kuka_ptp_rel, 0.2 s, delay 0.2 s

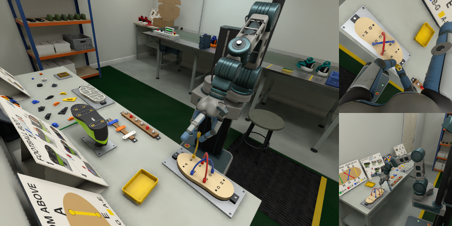R joints -72 75 5 123 2 30 93, 529 125 162, 37 -5 -93, -14 -99 0, 4, tips 0 -10 160, 124 0 138, 0 13 160, -125 0 138. Torso joints 584. Base. Camera 1034 288 609, -70 -43 -57, -56 82 7

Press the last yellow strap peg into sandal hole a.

GRIP(0.0)
SET_thumb({thumb_x 0.0, thumb_y 5.8, thumb_z -3.0})
SET_index({index_x -2.0, index_y 0.0, index_z 1.9})
SET_middle({middle_x 0.0, middle_y -7.4, middle_z -5.0})
SET_ring({ring_x 2.0, ring_y 0.0, ring_z 1.9})
